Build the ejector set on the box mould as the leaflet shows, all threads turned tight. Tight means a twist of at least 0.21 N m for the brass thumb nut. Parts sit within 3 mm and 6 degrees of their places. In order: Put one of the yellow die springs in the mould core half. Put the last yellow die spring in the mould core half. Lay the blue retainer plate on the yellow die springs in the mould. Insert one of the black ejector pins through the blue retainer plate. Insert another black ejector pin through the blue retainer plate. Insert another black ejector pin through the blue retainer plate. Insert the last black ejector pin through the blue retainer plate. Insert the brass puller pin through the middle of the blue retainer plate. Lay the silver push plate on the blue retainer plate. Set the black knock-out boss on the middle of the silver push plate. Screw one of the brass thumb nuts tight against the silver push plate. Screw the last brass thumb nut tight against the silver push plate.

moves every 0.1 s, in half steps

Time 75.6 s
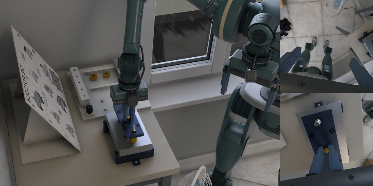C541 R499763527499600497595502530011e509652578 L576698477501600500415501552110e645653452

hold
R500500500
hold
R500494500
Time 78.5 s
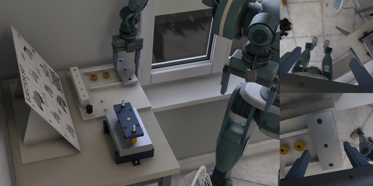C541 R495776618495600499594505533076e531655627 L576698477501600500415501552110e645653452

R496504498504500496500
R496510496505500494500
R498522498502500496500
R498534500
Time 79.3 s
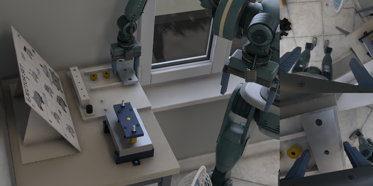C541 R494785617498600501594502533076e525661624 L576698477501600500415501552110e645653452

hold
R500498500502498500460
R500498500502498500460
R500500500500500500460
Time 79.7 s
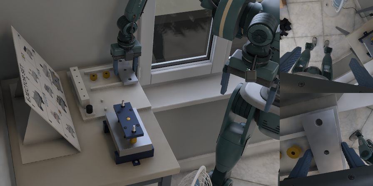C541 R494785617498600502594501534061e524661623 L576698477501600500415501552110e645653452

R500500500500502500460
R500500500500500500490
R500500500500500500490
R500500500500500500490
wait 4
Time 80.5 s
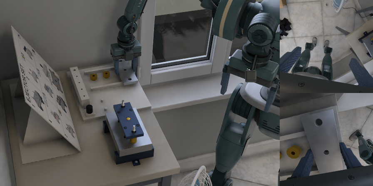C541 R494785617498600502594501534058e524661624 L576698477501600500415501552110e645653452

R500470500
R500436500
R498404498
R503388490
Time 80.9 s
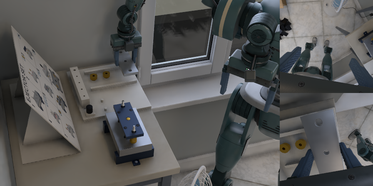C541 R494771616498600502594501534058e531653625 L576698478501600500415501552110e645653452

R504396466498500500500
R503418436
R504450412500502500500
R503472398
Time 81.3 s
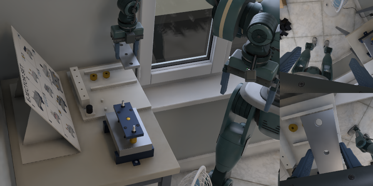C541 R495756602498600502594501533058e538641621 L576698478501600500415501552110e645653452

R504484390
R504486390498500500500
R506486390
R504486392498500500500
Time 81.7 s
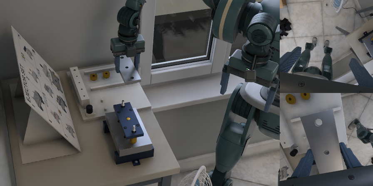C541 R496754578498600501595501533058e530639611 L576698478501600500415501552110e645653452

R504486390
R504484390
R504484390498502500500
R504484390
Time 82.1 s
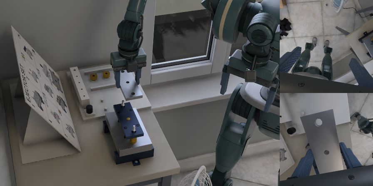C541 R498752554499600501595501531058e522641601 L576698477501600500415501552110e645653452

R502484390498500500500
R502486392e469514432
R503492396e472512424
R504500408498500500500e478512427
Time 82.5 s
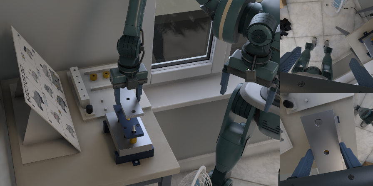C541 R499752532499600501595500531058e515645586 L576698477501600500415501552110e645653452

R502508442
R500512478
R498506496
hold
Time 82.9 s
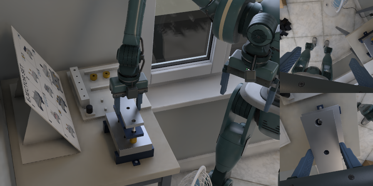C541 R499755527500600500595500531058e513647579 L576698478501600500415501552110e645653452

hold
hold
hold
R502498500
R504504500502498502500
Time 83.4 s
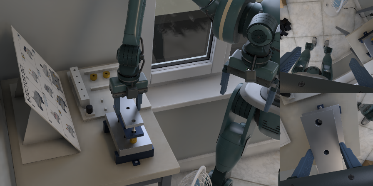C541 R499755527500600500595500531058e513647579 L576698477501600500415501552110e645653452

R504512500
R502516500
R500518500
R500518500
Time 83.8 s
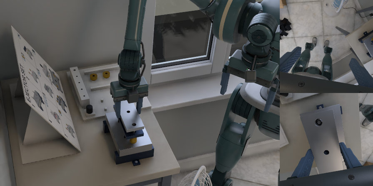C541 R499759527499600501595501532058e512648576 L576698477501600500415501552110e645653452

R502516500
R502512500
hold
R500498500
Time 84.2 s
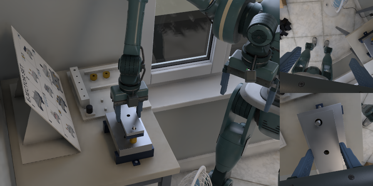C541 R499763527499600501595501532058e511650574 L576698477501600500415501552110e645653452

hold
R500496500502500500500
hold
hold
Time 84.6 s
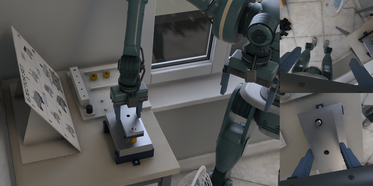C541 R499763527499600502595501532058e510650573 L576698477501600500415501552110e645653452

R502498500500500500512
hold
hold
hold
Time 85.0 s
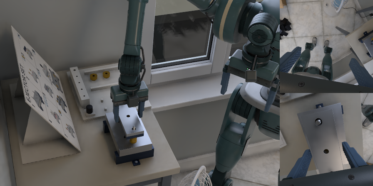C541 R499763526499600501595501532070e510650573 L576698477501600500415501552110e645653452

R500498502
R500474502
R497450506
R480438520
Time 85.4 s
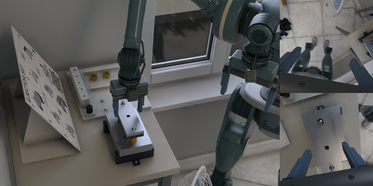C541 R498756528499600502595501532070e512647577 L576698477501600500415501552110e645654452

R462444536498500500468
R444474552498502500500
R433504561
R427520564
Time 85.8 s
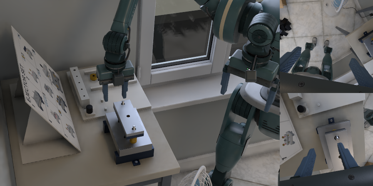C541 R486751539499600500595501531046e513649591 L576698478501600500415501552110e645654452

R427524564500500500500e492532537
R429524565e492534533
R431526563498502500500e491538529
R437544557
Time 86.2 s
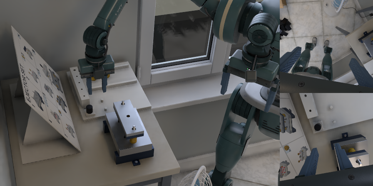C541 R470757553500600499595501530038e511657599 L576698477501600500415501552110e645654452

R449560547
R469572529
R485570512
R496552504
